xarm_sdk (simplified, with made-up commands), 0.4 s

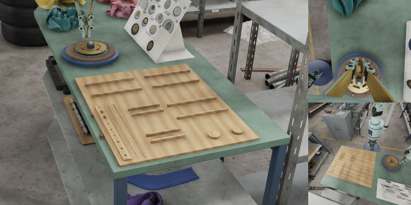R 317 772 78, 0 1 -100, 87 50 0, 9. Base. Camera 1235 -1117 919, -26 83 -50, 95 32 4
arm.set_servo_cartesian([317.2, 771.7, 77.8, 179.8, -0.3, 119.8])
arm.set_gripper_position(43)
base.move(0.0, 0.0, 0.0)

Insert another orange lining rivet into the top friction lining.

arm.set_servo_cartesian([317.2, 770.3, 68.8, 179.8, 0.2, 119.8])
arm.set_gripper_position(0)
